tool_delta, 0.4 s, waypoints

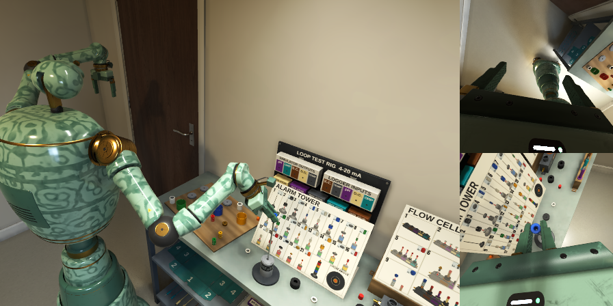R 186 643 760, 66 75 -9, -14 0 -99, 17. L -650 436 1467, 0 100 0, 92 0 -40, 110. Base. Camera 943, 2 46 89, 100 -4 0

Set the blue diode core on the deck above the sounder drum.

R415501594500500500496 L500500500 B500500500
